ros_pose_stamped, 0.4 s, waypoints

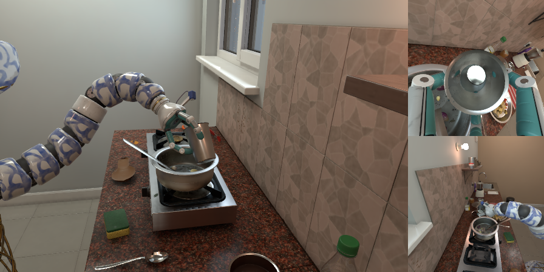R 592 503 1074, 85 -2 -52, 7 -99 15, 61, tips 0 -42 146, 33 24 146, -28 16 145. Camera 1021 -138 1403, -50 78 -37, 84 55 3
pose: {position: {x: 0.5919, y: 0.5032, z: 1.0743}, orientation: {x: 0.869, y: 0.067, z: 0.488, w: 0.049}}
gripper: {position: 0.0609}
thumb: {thumb_x: 0.0000, thumb_y: -0.0422, thumb_z: 0.1463}
index: {index_x: 0.0332, index_y: 0.0238, index_z: 0.1463}
middle: {middle_x: -0.0282, middle_y: 0.0157, middle_z: 0.1453}

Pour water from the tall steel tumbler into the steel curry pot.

pose: {position: {x: 0.6403, y: 0.4954, z: 1.0874}, orientation: {x: 0.902, y: 0.058, z: 0.428, w: 0.010}}
gripper: {position: 0.0462}
thumb: {thumb_x: 0.0000, thumb_y: -0.0245, thumb_z: 0.1422}
index: {index_x: 0.0140, index_y: 0.0087, index_z: 0.1394}
middle: {middle_x: -0.0137, middle_y: 0.0079, middle_z: 0.1402}
